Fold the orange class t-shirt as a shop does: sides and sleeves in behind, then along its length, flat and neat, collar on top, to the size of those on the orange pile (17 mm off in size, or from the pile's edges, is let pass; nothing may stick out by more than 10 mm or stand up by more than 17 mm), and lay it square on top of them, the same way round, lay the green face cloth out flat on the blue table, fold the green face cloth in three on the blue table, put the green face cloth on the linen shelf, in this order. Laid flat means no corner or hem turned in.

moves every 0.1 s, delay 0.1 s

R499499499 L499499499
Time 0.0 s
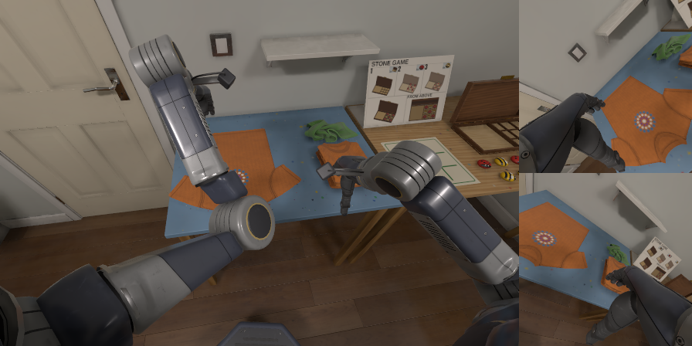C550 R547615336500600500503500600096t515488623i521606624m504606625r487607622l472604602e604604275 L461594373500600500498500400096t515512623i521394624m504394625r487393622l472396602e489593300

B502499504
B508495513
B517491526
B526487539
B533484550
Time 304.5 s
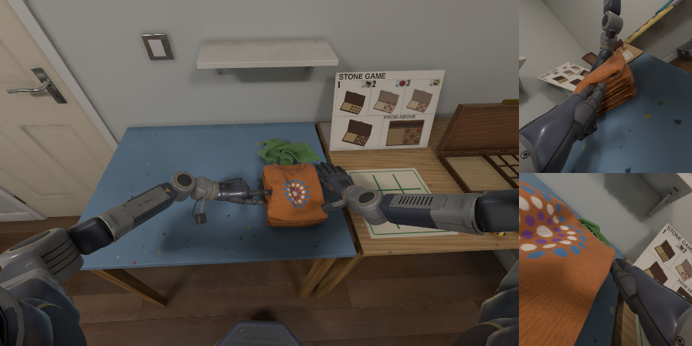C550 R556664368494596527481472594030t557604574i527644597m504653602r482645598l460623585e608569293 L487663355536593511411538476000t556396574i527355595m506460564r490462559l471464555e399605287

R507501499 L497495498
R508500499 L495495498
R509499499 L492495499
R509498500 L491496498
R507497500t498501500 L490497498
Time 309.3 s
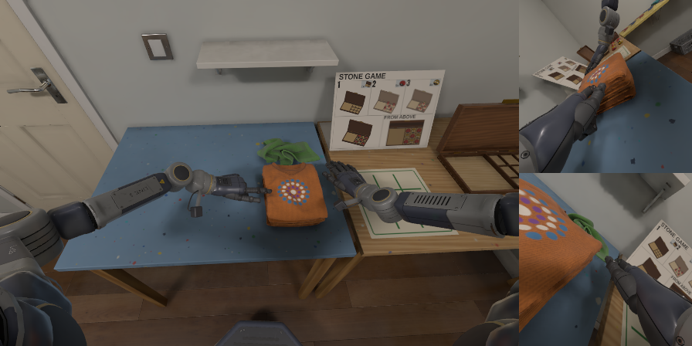C550 R564662368495596527481473594030t555604575i527644597m504653602r482645598l460623585e612566289 L483658354527596507407528475000t556396574i527356596m506460564r490462559l471464555e394594292

L499499499
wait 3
L499495499
L499490499
L498486500500499500500
L496485500
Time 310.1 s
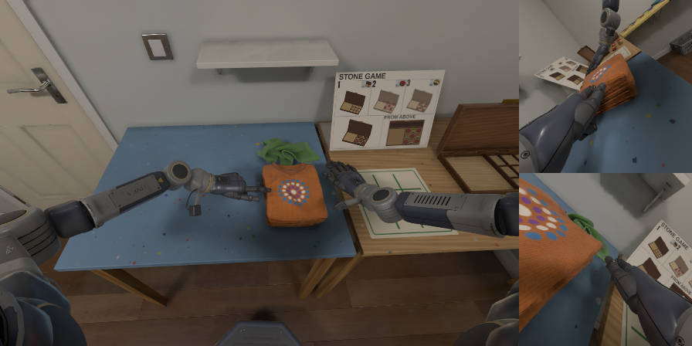C550 R564662368495596527481473594030t555604575i527644597m504653602r482645598l460623585e612566289 L483655354527596507407528474000t556396574i527356597m506460564r490462559l471464555e393592292

L493487499
L490489499e495499495
L490492500
L494496499
L498499499
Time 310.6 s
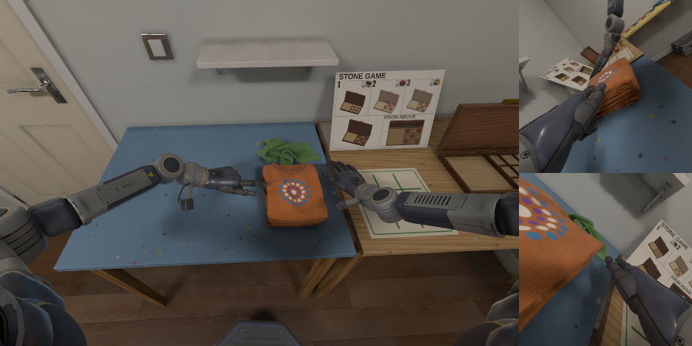C550 R564662368495596527481473594030t555604575i527644597m504653602r482645598l460623585e612565289 L478650354526596508408528474000t556396574i527356597m506460564r490462559l471464555e390590290

hold
L500499499
R497496499 L498498499
R493492498501499500500 L495498499
R488487497502497500500 L491498499
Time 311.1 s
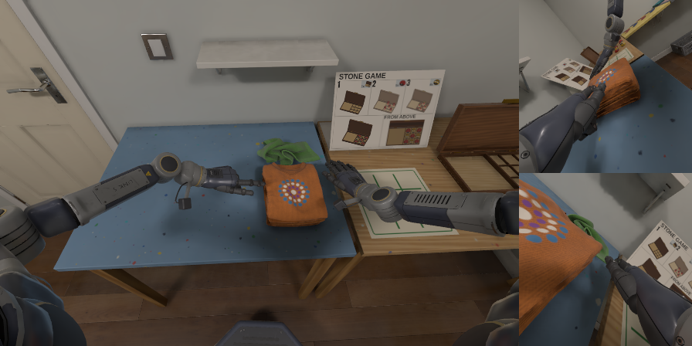C550 R563660367495596527480473594030t555604575i527644597m504653602r482645598l460623585e611564289 L477649354526596507408527474000t556396574i527356597m506460564r490462559l471464555e390589289

R485483497502497501500 L489497499
R483483497502497501500 L488496499
R482484496502497501500 L488496499
R483486496502497501500 L488496500
R482488496502496500500 L488496500500501500500
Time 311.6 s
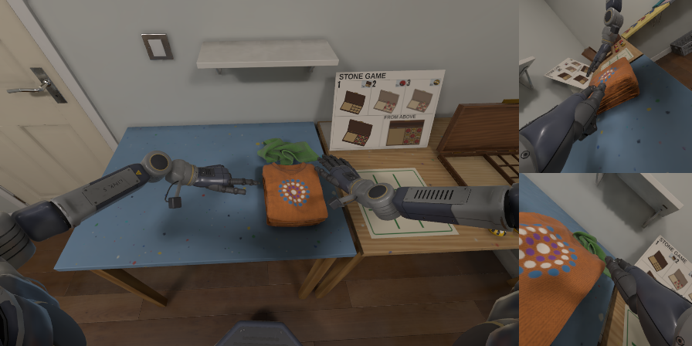C550 R554652366492595530475469592030t555604575i527644597m504653602r482645598l460623585e611559290 L471648354527596507408528474000t556396574i527356597m506460564r490462559l471464555e387589286

R482492495503496500500 L489496499
R482495495502497501500 L489496498
R482497494502497501500 L488496498
R481499492502497501500 L489496498
R480500490502497501500 L489496499
